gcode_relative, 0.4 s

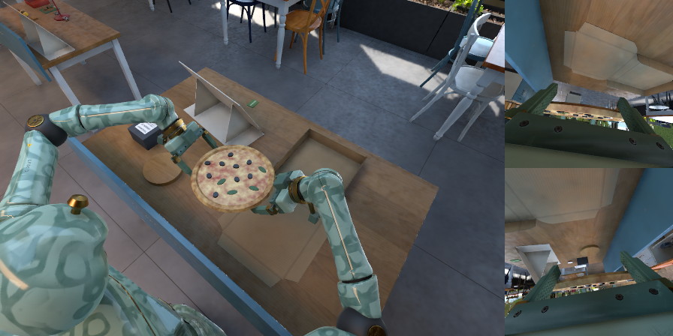R 523 -108 277, -2 70 -71, -100 -2 1, 110. L 522 109 281, 1 -70 -72, 100 0 1, 110. Base. Camera 170 -274 924, 51 31 -80, 52 -85 0

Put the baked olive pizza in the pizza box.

T2 G91 G1 X0.0 Y0.0 Z0.0 A0.0 B0.0 C0.0 S109.8
M100 (base) -3.3 -11.7 0.4
